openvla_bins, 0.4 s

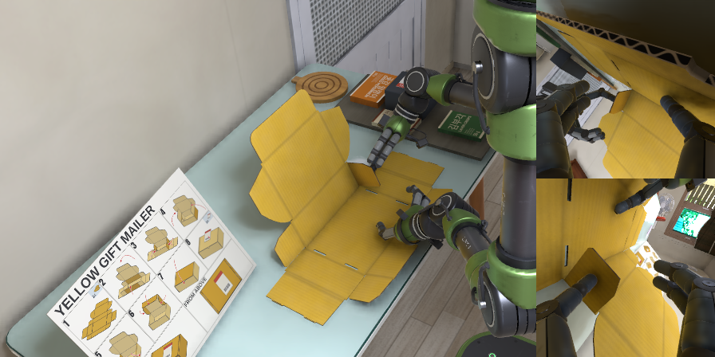R 257 -31 1549, -54 80 -25, -1 -30 -95, 72, tips 0 -46 144, 12 43 145, -12 43 145. L 305 74 1496, -9 -23 97, -69 72 11, 91, tips 0 55 146, 12 -53 147, -12 -53 147. Base. Camera 1114, -14 -75 -65

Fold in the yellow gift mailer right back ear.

101 152 125 128 128 128 141 128 129 128 128 128 128 128 128 128 128 128 128 128 128 128 220 128 127 128 128 128 128 128 128 128 128 128 128
